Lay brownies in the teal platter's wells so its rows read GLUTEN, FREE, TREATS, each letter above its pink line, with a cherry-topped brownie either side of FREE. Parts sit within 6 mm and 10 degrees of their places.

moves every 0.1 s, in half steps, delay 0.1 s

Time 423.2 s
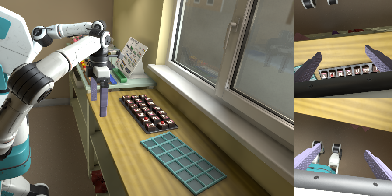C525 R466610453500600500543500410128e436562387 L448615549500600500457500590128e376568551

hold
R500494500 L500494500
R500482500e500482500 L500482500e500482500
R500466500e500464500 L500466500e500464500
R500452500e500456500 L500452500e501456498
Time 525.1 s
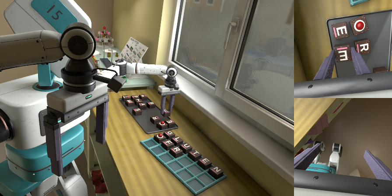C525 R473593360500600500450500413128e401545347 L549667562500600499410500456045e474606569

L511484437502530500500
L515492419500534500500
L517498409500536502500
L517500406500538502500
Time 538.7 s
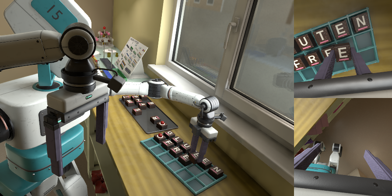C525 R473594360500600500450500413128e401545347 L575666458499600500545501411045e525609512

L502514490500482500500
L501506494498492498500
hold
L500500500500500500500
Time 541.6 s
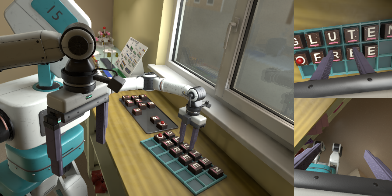C525 R473594360500600500450500413128e401545347 L566664482500600500560500420056e517609534

L464500595
L464500595500498502500
L464500595500498502500
L464500595502496502500
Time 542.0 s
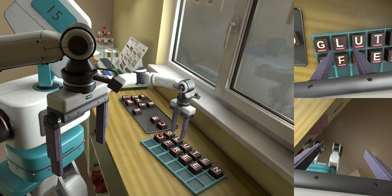C525 R473594360500600500450500413128e401545347 L558664502501600500562499422056e504609550

L465502593
L465502593500498500500
L465506593500498500500
L465512589502496500500
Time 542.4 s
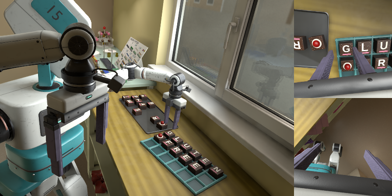C525 R473594360500600500450500413128e401545347 L550665523501600500564500423056e489607562

L472520578
L477526563500498500500
L483526545500498500500e464502515
L488520530
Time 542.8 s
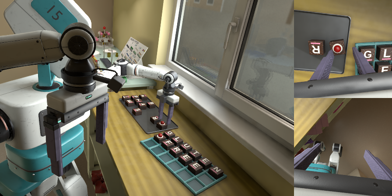C525 R473594360500600500450500413128e401545347 L544669539500600500565500424056e476605568

L495514515
L499510506
hold
L500502500500498500500
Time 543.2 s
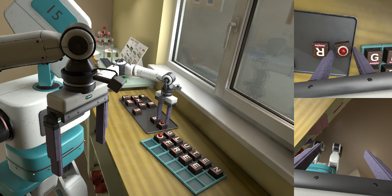C525 R473594360500600500450500413128e401545347 L543672542500600500566500424056e473605569

L500500500
hold
L500500500
L500508500500502500500
L500516500500504502500
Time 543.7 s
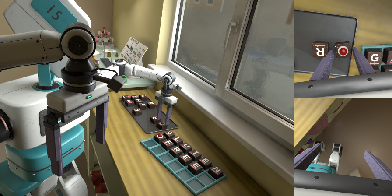C525 R473594360500600500450500413128e401545347 L543672542500600500566500425056e473605569

L500516500500504502500
L500512500
L500506500
L500502500
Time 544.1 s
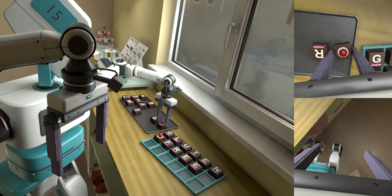C525 R473594360500600500450500413128e401545347 L543675542499600500564500424056e474605569

hold
hold
L502506500
L502512500500500498492
L502514500
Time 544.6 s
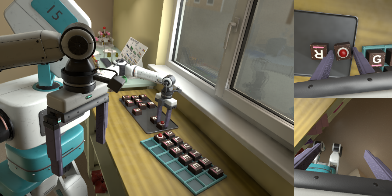C525 R473593360500600500450500413128e401545347 L543676542500600500564500424056e474605569

L500510500
hold
L500502500
hold
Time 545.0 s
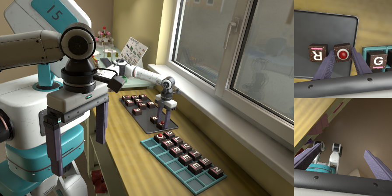C525 R473594360500600500450500413128e401545347 L544678542500600500564500424048e474605569

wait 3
L500500500500498500497
hold
L500500500500500500496
L500500500500500500509
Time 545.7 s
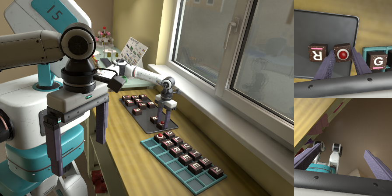C525 R473594360500600500450500413128e401545347 L544678542500600500565500424046e474605569

L500500500500500500497
hold
hold
L500500500500500500496
hold
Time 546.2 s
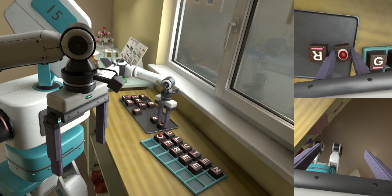C525 R473594360500600500450500413128e401545347 L544678542500600500565500424041e474605569

hold
L500492500
L500482500
L500470500
L500462498
